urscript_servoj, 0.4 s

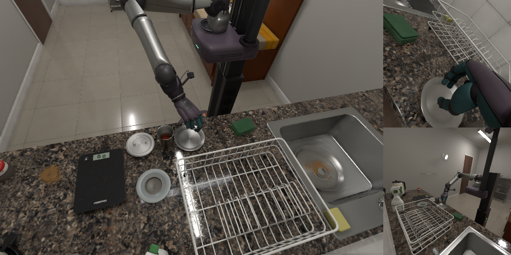R joints 6 90 68 107 -67 27 -40, 248 403 62, -9 14 -99, -51 84 17, 26, tips 15 26 124, 23 67 125, 6 68 126, -10 40 66, -22 39 60. Torso joints 869. Camera 405 824 679, -19 -55 -82, -97 25 6
servoj([0.0983, 1.5728, 1.1850, 1.8719, -1.1645, 0.4705, -0.7002])
rq_move(185)
set_thumb([0.015, 0.026, 0.124])
set_index([0.023, 0.067, 0.125])
set_middle([0.006, 0.068, 0.126])
set_ring([-0.010, 0.040, 0.066])
set_little([-0.022, 0.039, 0.060])
set_torso([0.869])

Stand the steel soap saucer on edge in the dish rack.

servoj([-0.0317, 1.1976, 0.7962, 2.0137, -1.1640, -0.0928, -0.2985])
set_middle([0.007, 0.068, 0.125])
set_torso([0.864])
